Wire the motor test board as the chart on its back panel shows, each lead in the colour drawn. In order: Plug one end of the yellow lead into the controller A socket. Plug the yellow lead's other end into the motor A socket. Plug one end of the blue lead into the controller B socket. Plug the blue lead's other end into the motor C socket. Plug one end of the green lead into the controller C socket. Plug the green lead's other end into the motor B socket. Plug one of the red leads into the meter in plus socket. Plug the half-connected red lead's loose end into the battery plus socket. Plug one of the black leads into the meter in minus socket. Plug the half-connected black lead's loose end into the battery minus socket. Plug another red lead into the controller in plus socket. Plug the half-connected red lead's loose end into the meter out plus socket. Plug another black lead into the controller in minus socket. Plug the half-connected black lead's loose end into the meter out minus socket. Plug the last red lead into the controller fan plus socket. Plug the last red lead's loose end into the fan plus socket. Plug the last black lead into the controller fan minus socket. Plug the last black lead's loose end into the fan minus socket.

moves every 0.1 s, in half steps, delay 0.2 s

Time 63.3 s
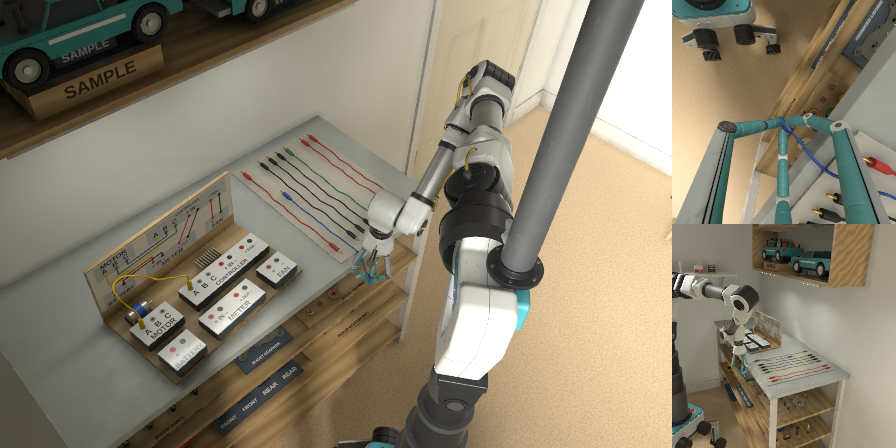C547 R540837516495600505431493572007t500491699i510503697m491503697e599703550

hold
R500496498t500499500i490498496m510498496
Ri497499499m503499499
R496496496506500492500i501500500m499500500
R494498496511500486500t500499500i501501500m499501500
R490500494517500479500t500498500i501502500m499502500
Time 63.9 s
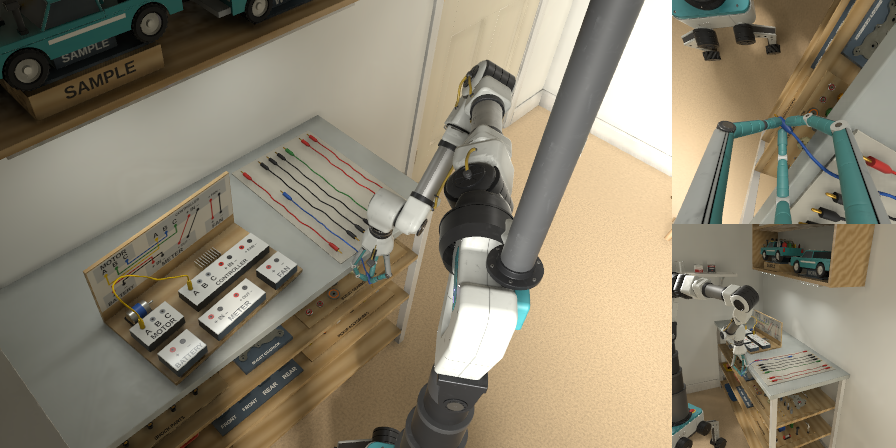C547 R540837516496600506431493572009t500489699i511503697m490503697e598703550

R490500496521500477500t500497500i502502500m498502500
R492500496521500477500t500493500i505503500m495504500
R494498496519500479500t500490500i508506501m492506501
R496498496513502484500
Ri503503501m497503501
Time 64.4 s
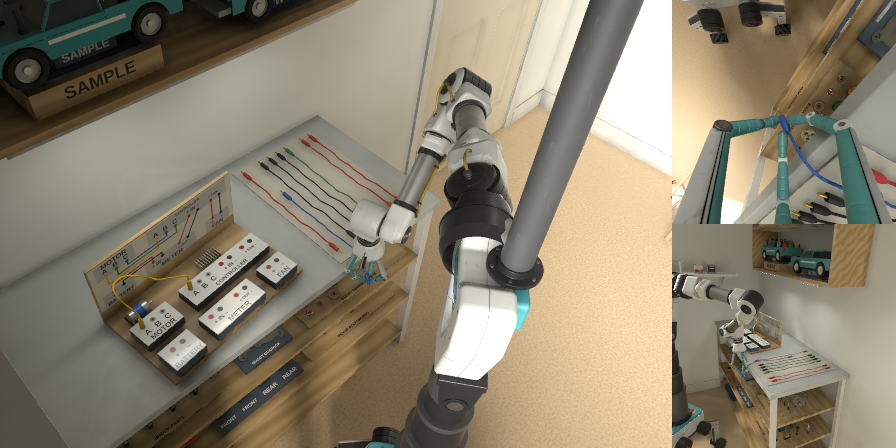C547 R539837516511598519430494571023t500482699i516507698m484507698e584710552

Ri501501501m499502501
Ri500501501
hold
hold
hold
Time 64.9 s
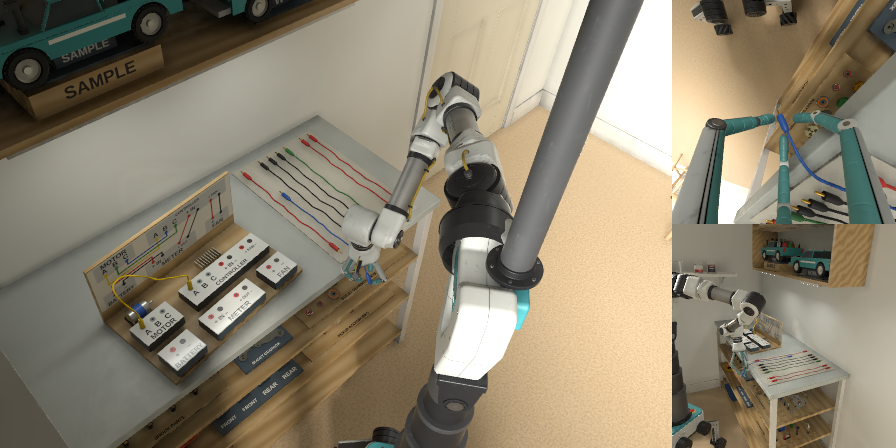C547 R539837516515596521431495572032t500477699i520511699m480511699e580712552

hold
hold
Rt500505500i496498500m504498500
R502500498
Rt500505500i496497500m504498500
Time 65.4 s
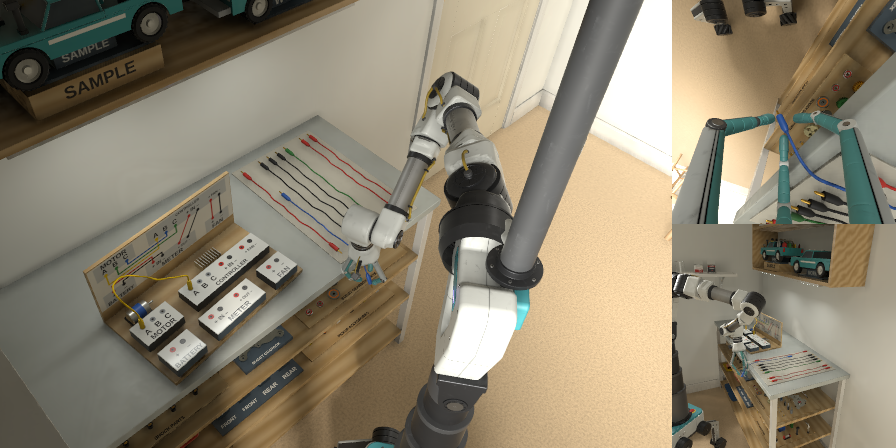C547 R539837516515596521430495572030t500479699i519511699m481511699e580712552

Rt500505500i496497500m504498500
Rt500505500i496498500m504498500
R500498498t500505500i496498500m504498500
Rt500505500i496498500m504498500
Rt500505500i496498500m504498500
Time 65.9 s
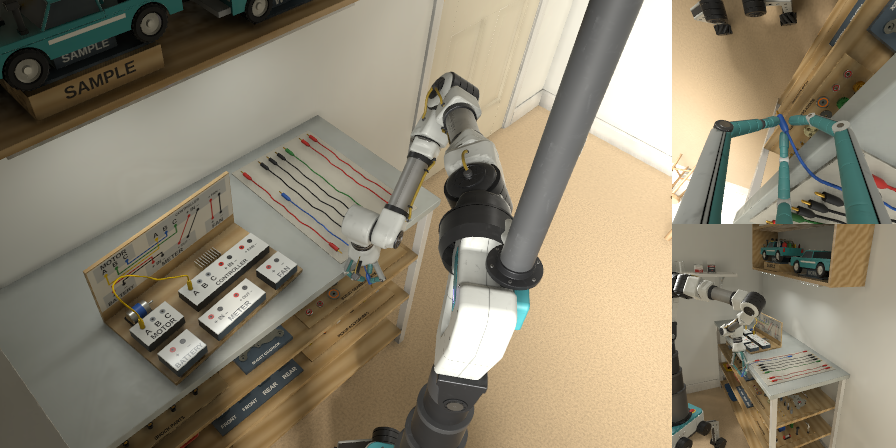C547 R539837516515596521430495572014t500487699i512507699m488507699e580712552

Rt500505500i496498500m504497500
Rt500502499i497498499m503498499
Rt500507497i491494496m509494496
Rt500511495i485491493m515491493
Rt500513495i483491493m516491493
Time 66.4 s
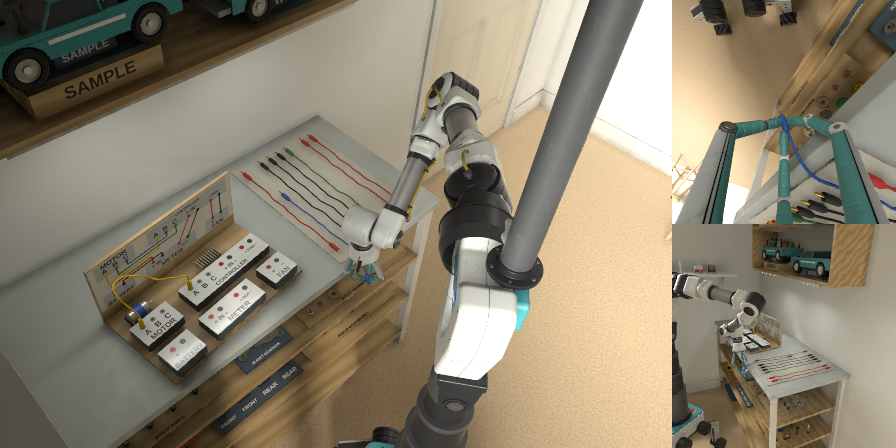C547 R539837516515596521430495572008t500491699i509505699m490506699e580712552

hold
Rt500511496i484492493
hold
Rm516491493
hold
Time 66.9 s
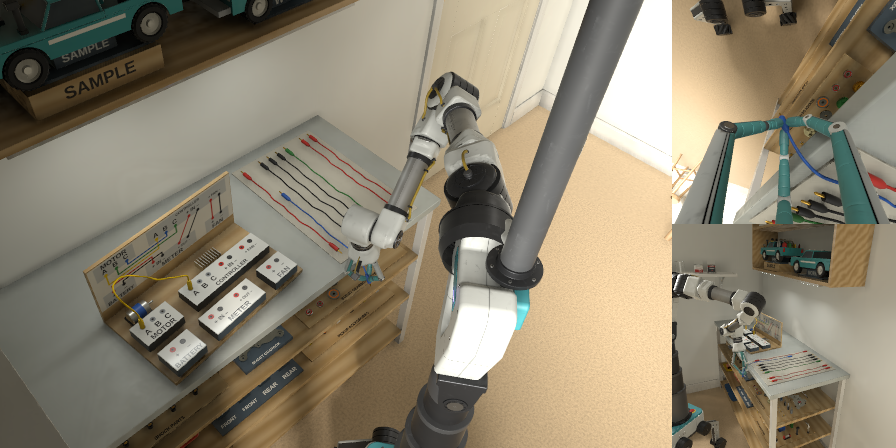C547 R539837516515596521430495572006t500492699i509505699m490506699e580712552

hold
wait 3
R504484494498502494500
R506468492494504488500
R504442490491506480500
R502422494487506475500
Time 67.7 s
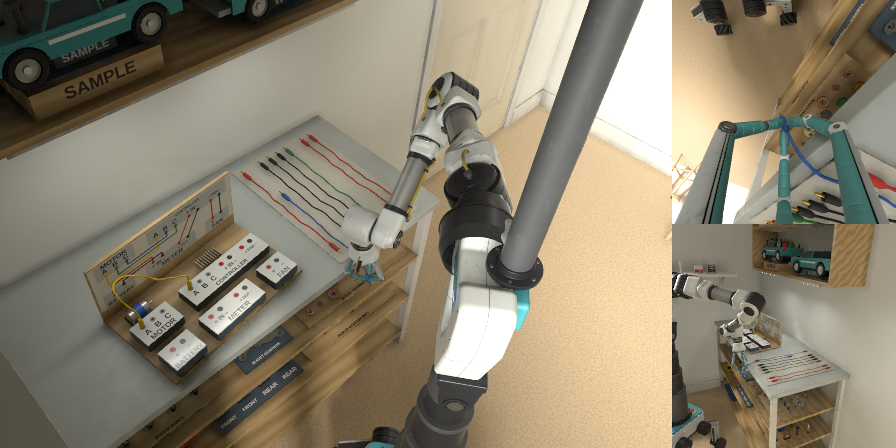C547 R539836516517596521431497572006t500492699i509505699m490506699e580712552

R494400506483502477500
R481388519481496485500
R469382535480486497500
R458382546482478509500i483493493
R452382554485474517500
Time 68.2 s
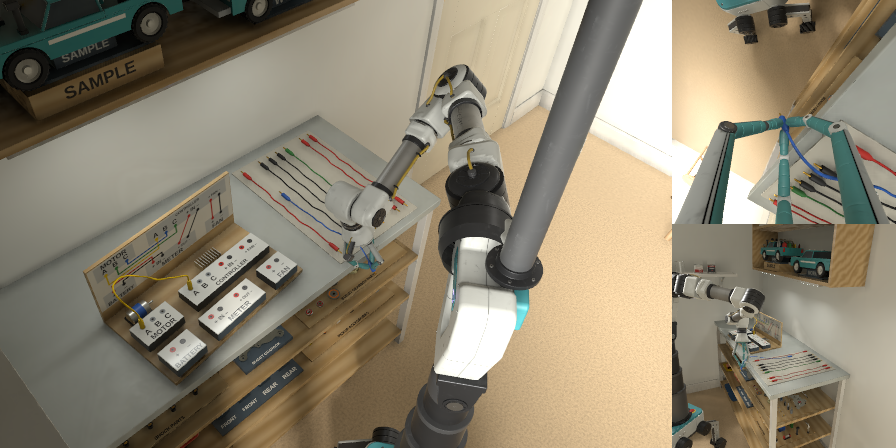C547 R539818517530595510432514572006t500492699i509505699m490506699e588705552

R450382556491472522500
R450384556495470524500e571486487
R450384556499470524500e561494484
R450384556501470522500e547500488
R448384556501472518500e528500491
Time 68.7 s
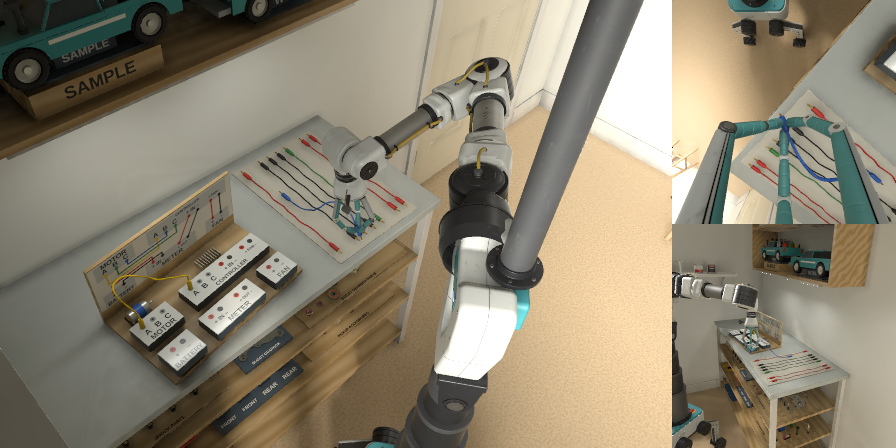C547 R527793528515599506418509556006t500492699i508505699m490506699e603700549

R446384552497472514500e504502498
R442384546494472510500
R437382532492468508500
R429382513494466506500
R424386487498464506500
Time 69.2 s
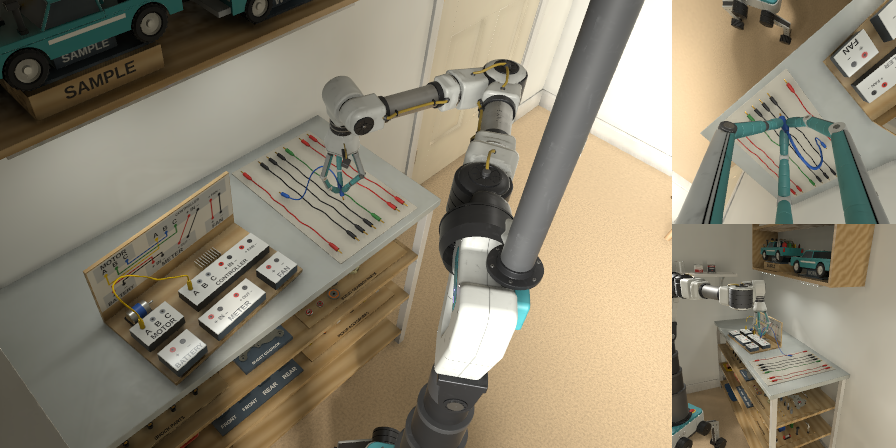C547 R515769540502600505407500537006t500492699i508505699m490506699e603700549

R421394463500464506500
R422402439504464508500
R425412423506464508500t500510496i484492493m517492493
R427420411508466508500
R426428403508466508500
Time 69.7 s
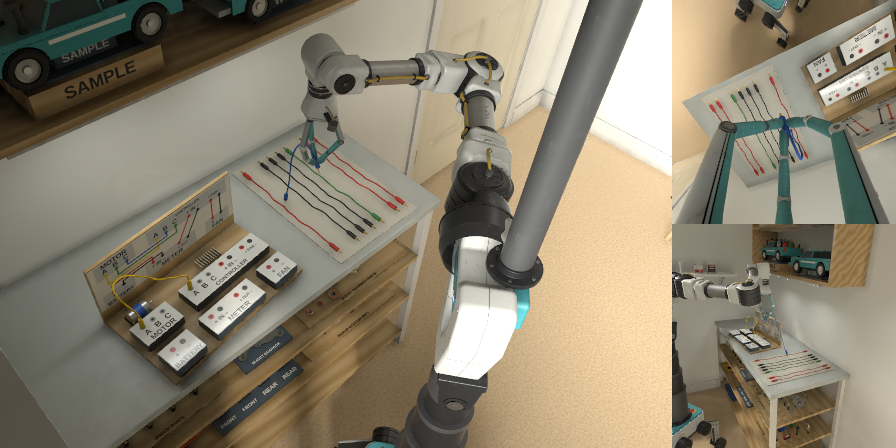C547 R498747535496600504401495511006t500492699i508505699m490506699e585697552

R426436397506466506500
R426444393506466506500e402468490
R428454389504466506500e401470484
R430464385504466506500e403468478
R435476381502466506500
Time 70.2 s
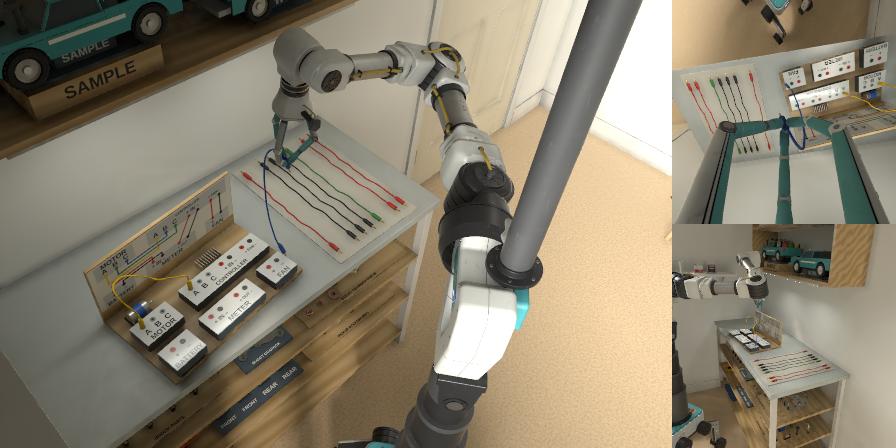C547 R479732513489599507402490483006t500492698i509505699m491506699e562691551

R437484377500466504500
R447490372500466504500
R459494366500466504500
R477498363500464504500
R495500362500464502500e429484461
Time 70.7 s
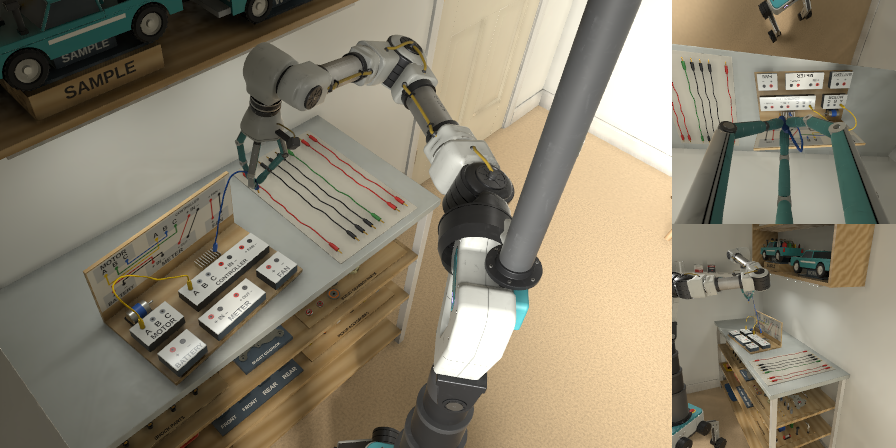C547 R467729490485599505409488461006t500492698i509505699m491506699e539686543

R513504362500464502500
R529506363500464502500
R543510368498464500500
R551518372498462500500
R555536380500462498500
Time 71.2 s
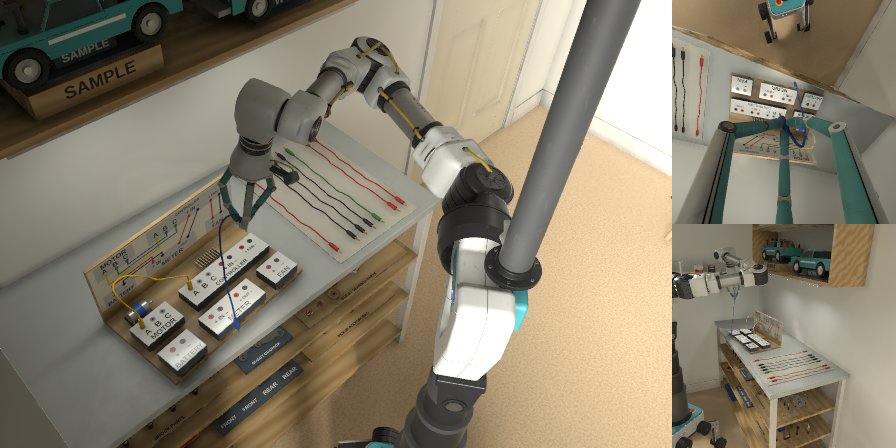C547 R467730461483598501422487438006t500492698i509505699m491506699e523682534

R552556390502462496500
R543584412504464494500e451530464
R533606433506466492500
R522624461506470490500
R513632480508474490500
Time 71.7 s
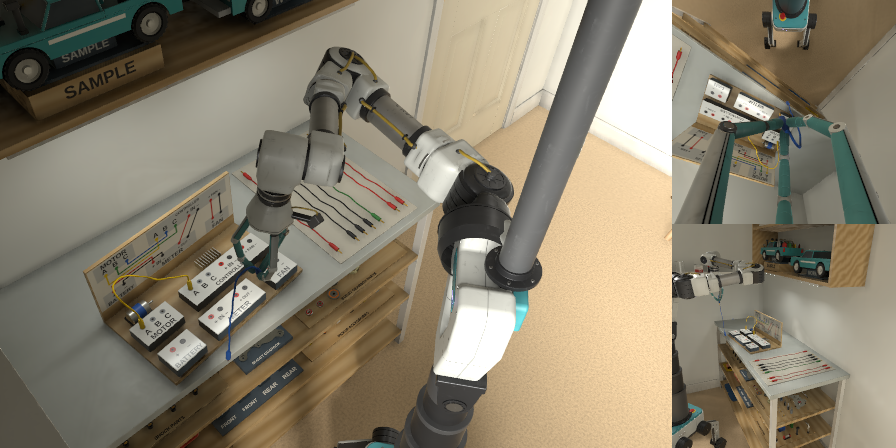C547 R477741437485599499442490419006t500492698i509505699m491506699e510685524

R500636502506478492500
R491634516506480494500t500509497i483493492
R477626533502482496500
R464614553500484498500e542564540
R445592574496486502500e562544556
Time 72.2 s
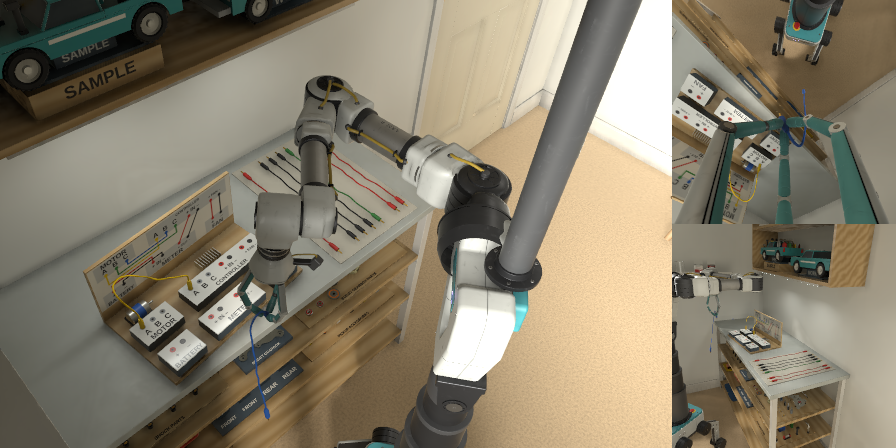C547 R478770436492600501457498410006t500492698i508505699m491506699e508703523

R432568589492490506500
R422544599486492509500
R418528603484496511500
R414520607481496513500
R414516607483498513500
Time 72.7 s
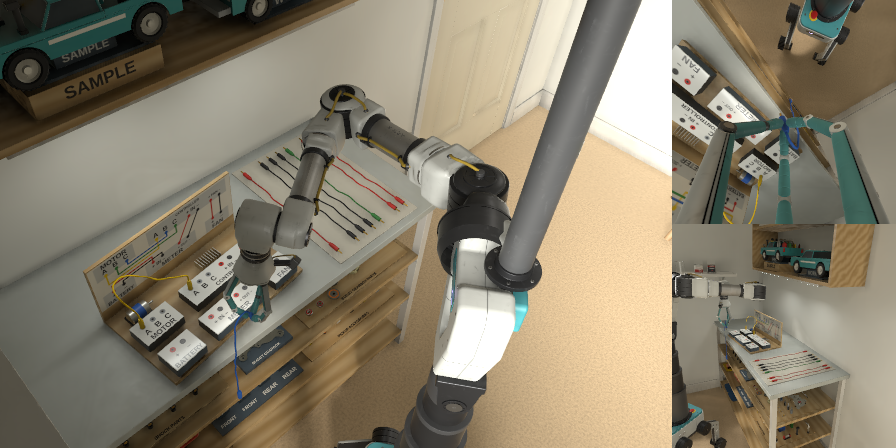C547 R464787453490599495465492407006t500492698i508505699m490506699e522710535

R414514607483498513500
R414514607483498513500i483493493m518492492
R414516605483498513500e537502519
R418520601484498511500
R429532587488498510500
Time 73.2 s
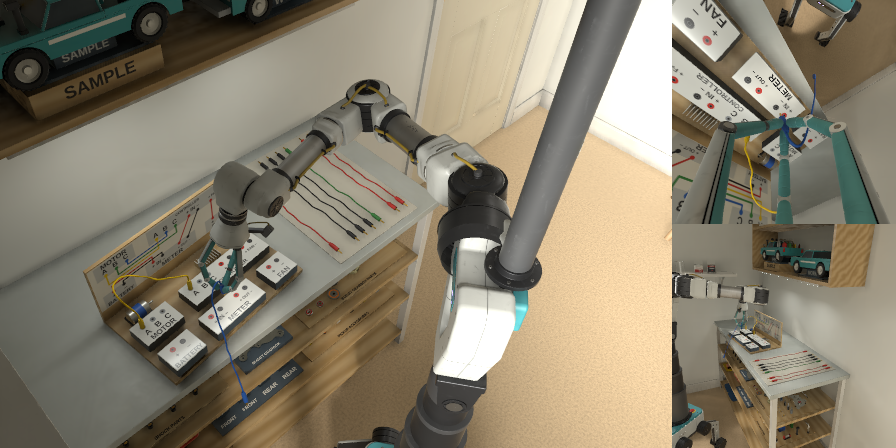C547 R445791475482597482468477408006t500492698i508505699m491506699e534711541

R441546570492498508500
R458550546t500507498i486494494m515493494
R471546529t500505499i488495496m512495496
R485530513m513494495
hold
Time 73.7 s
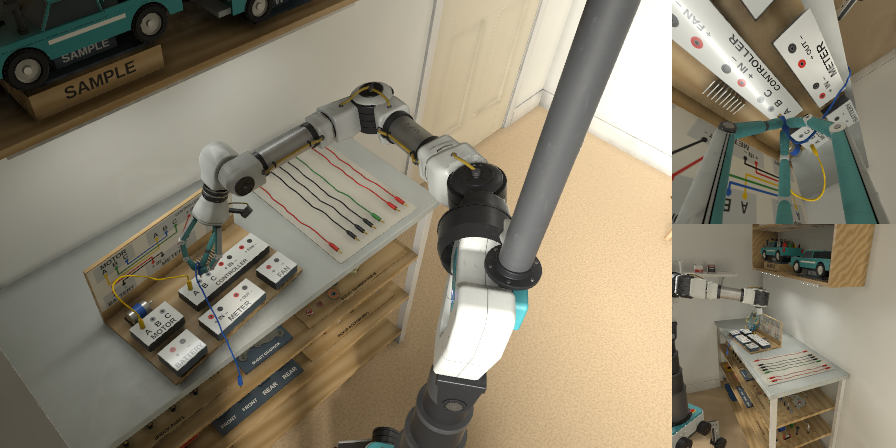C547 R431799491477594474471468410007t500492699i509505699m491506699e533715540

hold
hold
hold
hold
hold
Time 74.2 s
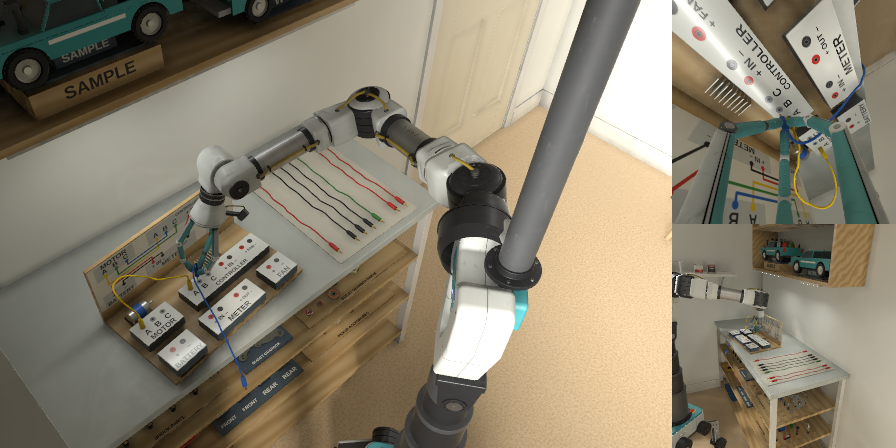C547 R430802493477594474471468410007t500492699i509505699m491506699e533716540

hold
hold
hold
hold
hold
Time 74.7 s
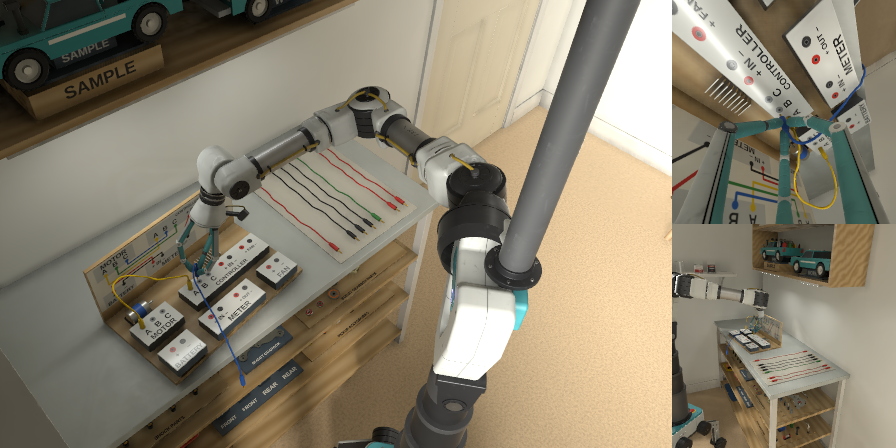C547 R430802493477594474471468410007t500492699i509505699m491506699e532716540

hold
R508500500498500498500
R512504502
R510508500
R504508498500500498500
R498508494
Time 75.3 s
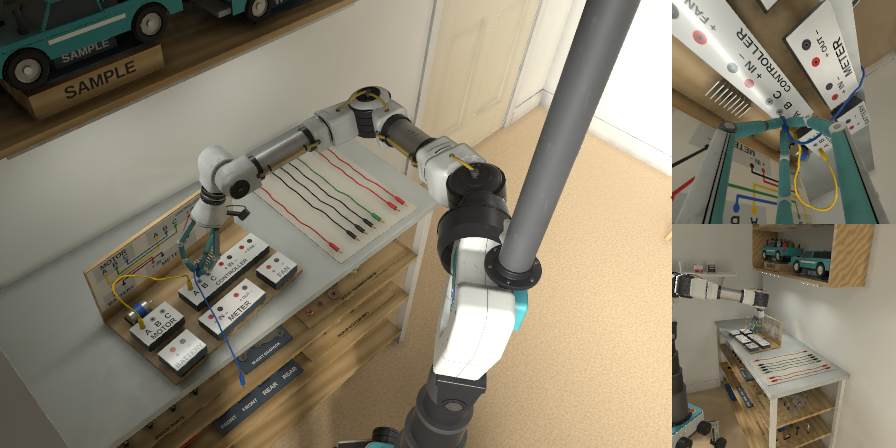C547 R431803493478594473471468410007t500492699i509505699m491506699e533716540

R496506494i487496495m512494495
R498508496
R502506498
hold
hold
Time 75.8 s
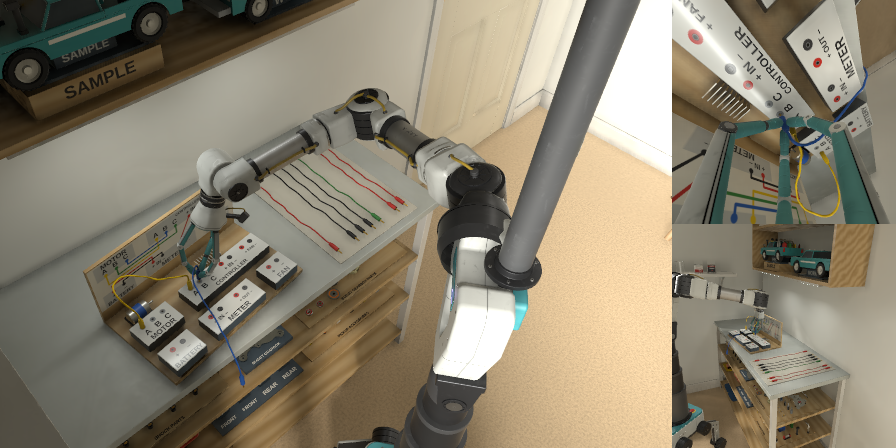C547 R430806493478594474471468410007t500492699i509505699m491506699e532717539

hold
R498500494510500492500t500508497i485495494m514493494
R494498492521500483500t500511496i481493492m517490493
R492498490529500477500t500512495i480491491m519489492e430484459
R490498490531500475500t500513495i477489490m522488491
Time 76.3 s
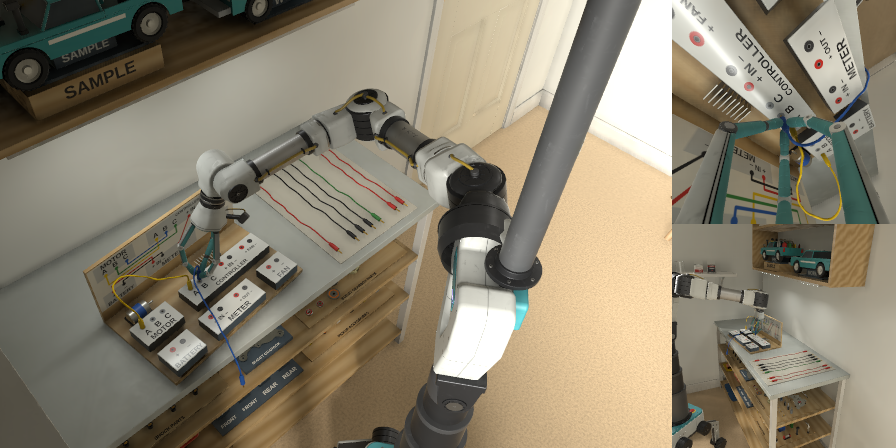C547 R430806493484597480469475408006t500493699i508506699m491506698e529717538

R494498492531500475500t500514494i476489489m523487489
R496500492529502477500t500516494i474487488m526486488
R498504494523502483500
R500510496
R504516500m525487489
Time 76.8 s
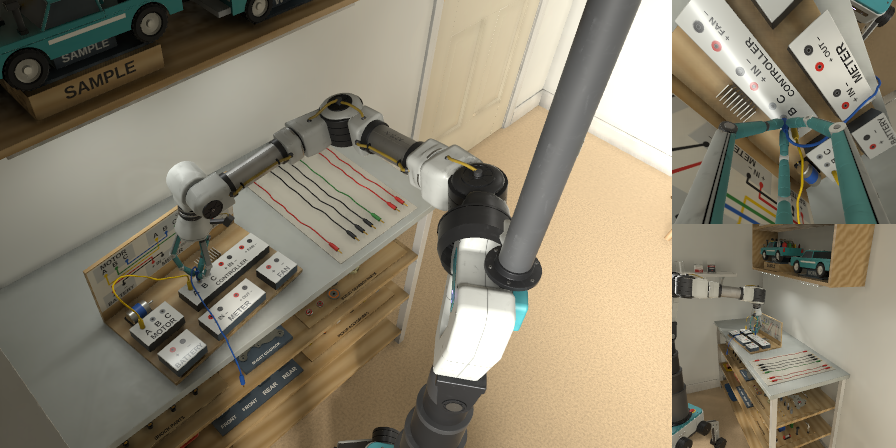C547 R430806492498600498467497406005t500493698i508505698m491506698e514714528

R506522502
R506524502
R506524502
R506528500
R506530500
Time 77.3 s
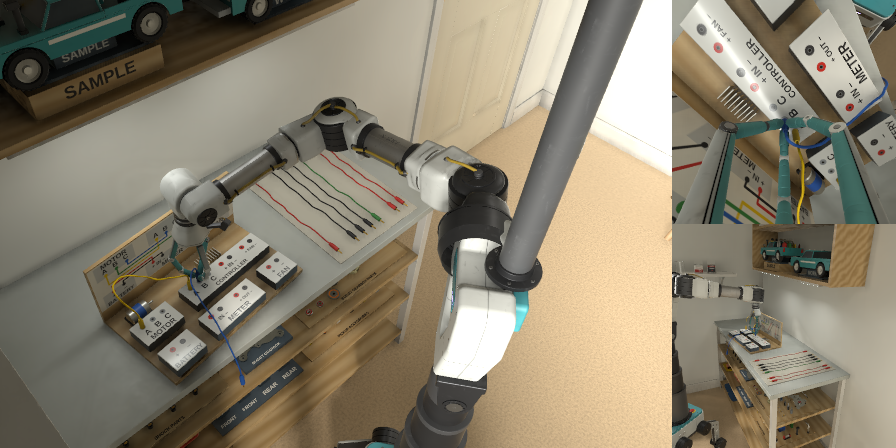C547 R430808492499600500466500406005t500493698i508505698m491506698e513715527

R506528500t500518492i477486489m524486489
hold
hold
R504514500t500509497i488493496m512493496
R504508500t500500501i499500500m500500501
R502500498500500500500t500499500i501501500m499500500
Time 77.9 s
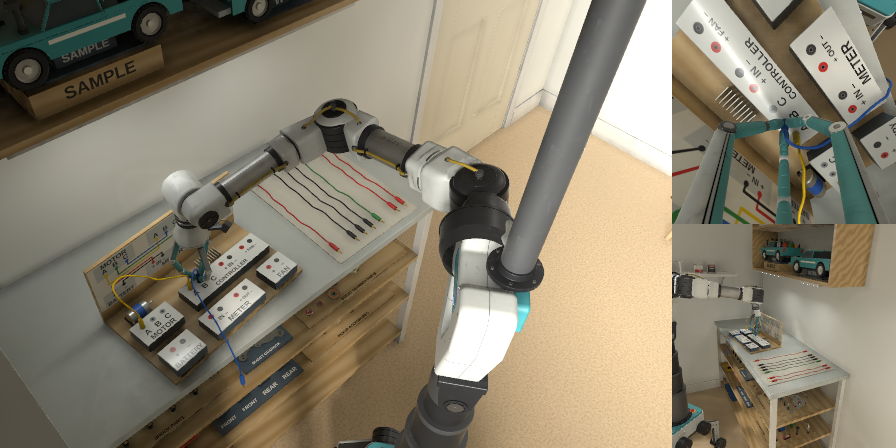C547 R430809493499600500466500406005t500493698i508504698m491506698e513716526

R504488498t500498500i501501500m499500500
R510462504502504502500t500498500i501501500m499500500
R519440515502510502500t500497500i501501500m499501500
R537430525504522502500t500489501i508505501m493504500
R555432526506532502500t500487501i510506501m490506500e544464542
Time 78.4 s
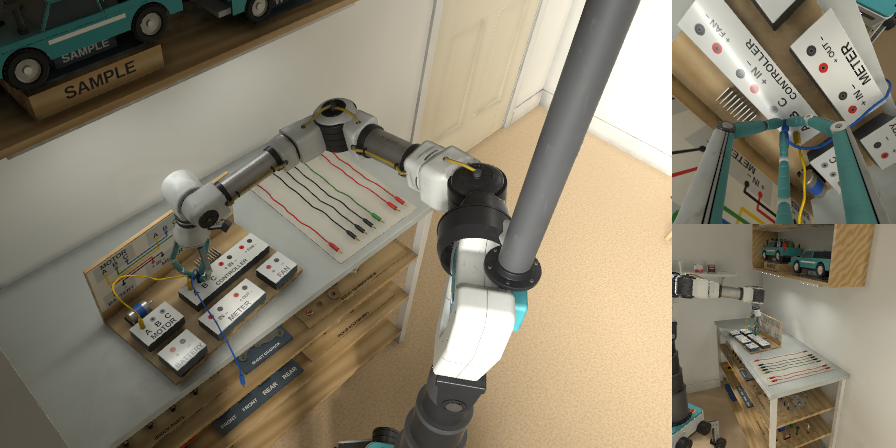C547 R431806494499600501464501407011t500490699i510506698m487507699e515714528

R566448501508540504500t500489501m492504501
R571464469508544506500t500495500i504503500m497501500
R572480439508546506500i502501500
R571484427508546506500m501500500
R571488421508546506500
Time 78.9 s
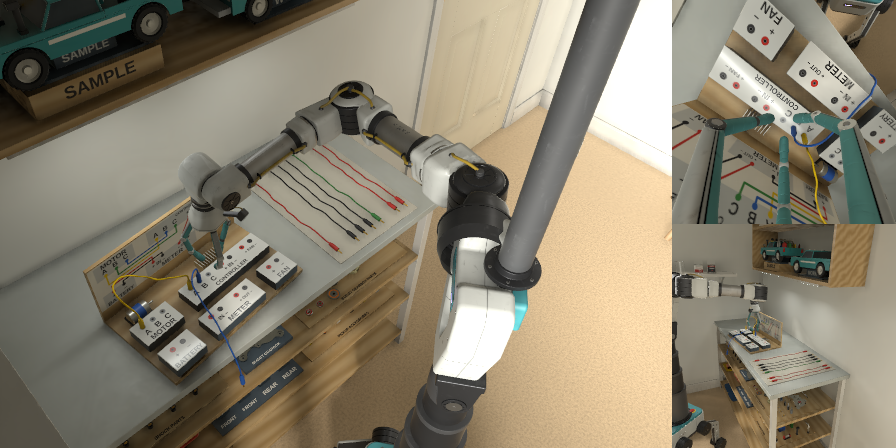C547 R442796494496600506443503418035t500476700i520512699m478512699e524709536

R571488419508546508500
R571488419508546508500
R571488421508546508500
R565492418508544508500e477508483
R561498418506544508500e469510475
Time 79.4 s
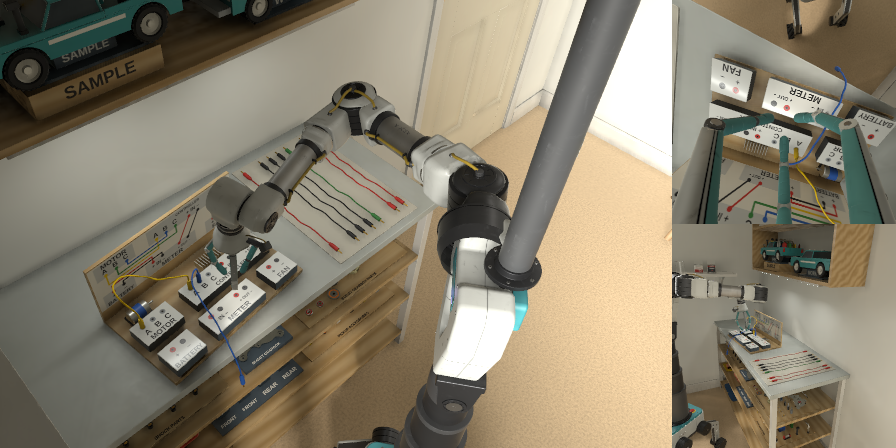C547 R457793478494599514419503442035t500476699i521512699m479512699e523711535

R553506414506544510500
R545514412506546512500
R534522409506546512500
R526530407505546514500
R520536405505544514500
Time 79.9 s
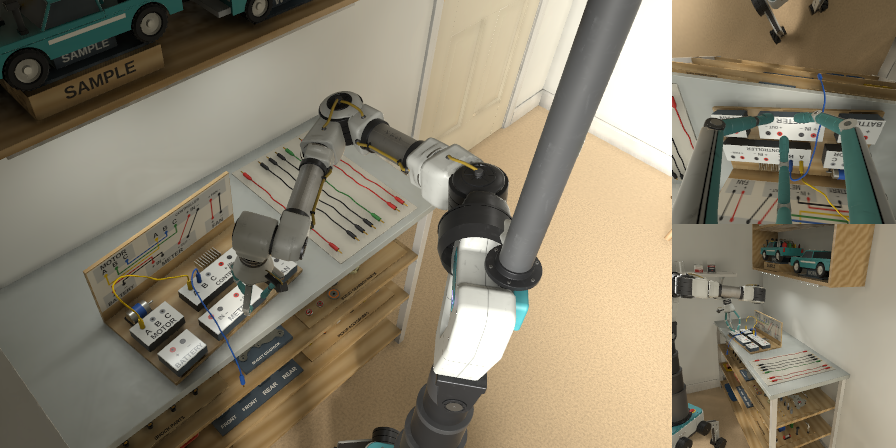C547 R468794461492597521404498472035t500476699i521512699m479512699e513715526

R520540403505544516500e441544418
R518542405505544516500e437524409
R514544406505544516500e440514408
R511552414503544516500e445506410
R509562424503542516500e457518412
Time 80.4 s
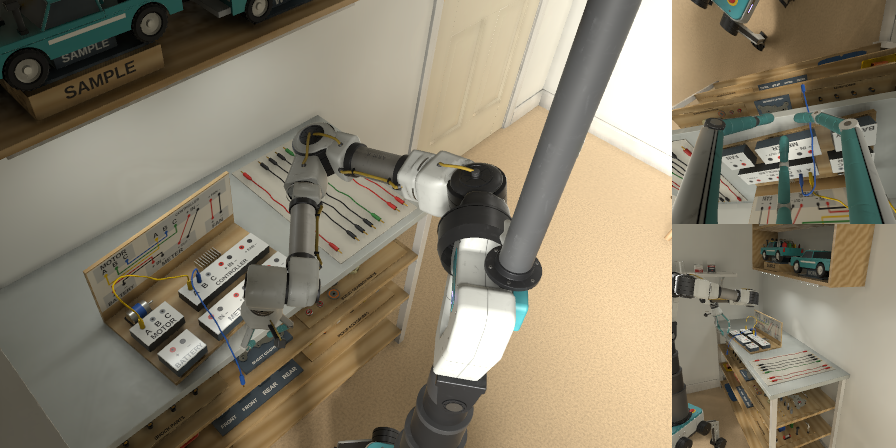C547 R472803442489595528401488504035t500476699i521512699m479512699e499723507

R504578440503542518500e475540423
R502592452503542518500e491562432
R497608466503542520500e504576442
R493618478503540520500e512580448
R490622488503538520500e520580457
